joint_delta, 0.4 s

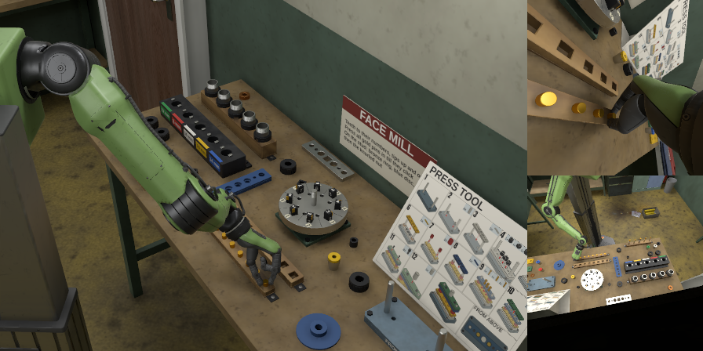R joints -35 41 87 -79 87, 94 -537 833, -49 -7 -87, 15 -99 -1, 3, tips 15 33 124, 16 57 125, 7 44 68, -10 41 59. Torso joints 881. Base. Camera -1044 -579 2063, 78 3 -62, 4 -100 -1

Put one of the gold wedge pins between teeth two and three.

R449546587466507498t500506498i501493497m500501497r500501499 B500500500
